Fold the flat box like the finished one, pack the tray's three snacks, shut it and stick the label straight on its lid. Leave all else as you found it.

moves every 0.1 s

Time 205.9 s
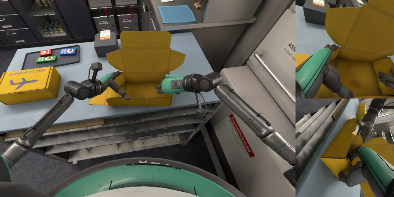C558 R521629343498583556400499498028t515528623i524572625m506569624r490541562l479540556e594589252 L477627346580560504521478405096t515534609i521374610m504373611r488372608l470377586e404591245 E504556

R502502500503500495500t500510498i499492499m500495499
R502501501502500496500t501511498i499491499m500494499
R502501501501500496500t501511497i499490498m500494499 Lr499500500
R503501501500500496500t501512497i499489498m500494499r500501499l501500499
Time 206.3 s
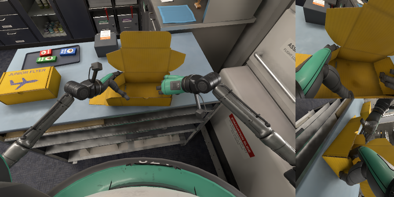C558 R522629343503582558400505498020t515532623i523569625m506565624r490541561l478540555e594589252 L477627346580560504521478405096t515534609i521374610m504373611r487373608l470377586e404591245 E504556

R503501501500500498500t501513496i499488497m500493498
R504500501500500504500t502513496i499487497m499492498
R506499501500500511500t502515496i499487497m499491497r500500499
R507498501499500514500t502515495i498486496 Lr501500500
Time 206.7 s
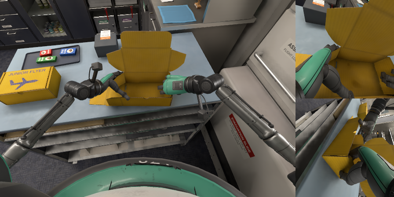C558 R523629343496582557400497498016t515534623i524567625m506564624r490541560l479540554e595589250 L477627345580560504521478405096t515534609i521374610m504373611r487373608l470377586e404591245 E504556

R508498501500500514500t502517495i498486496m500490496r500500499l500501499
R505498501500500510500t502517494i498485495m500489495 Li500501501
Rt503517494m500488495r500501499
Rt503518493i498485495m499486494 Lt496496503
